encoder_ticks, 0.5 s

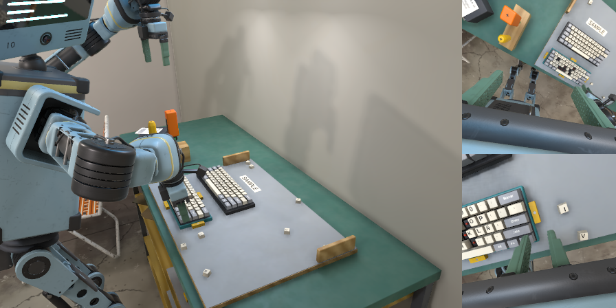R joints 70 101 -78 144 67 -66 71, 262 -401 931, 15 -2 -99, -36 -93 -4, 28. L joints 135 -7 -73 57 -71 115 -107, 426 -70 1317, 0 0 -100, 0 -100 0, 110. Torso joints 478. Base. Camera -163 -1144 1516, 58 70 -43, 75 -66 -5
2847,3197,1164,3685,2808,1297,2851,28,3588,1969,1217,2697,1239,3358,828,110,478,0,0,2048

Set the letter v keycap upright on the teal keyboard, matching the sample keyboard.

2840,3329,1026,3647,2744,1443,2758,28,3587,1969,1217,2697,1238,3358,827,110,478,0,0,2048
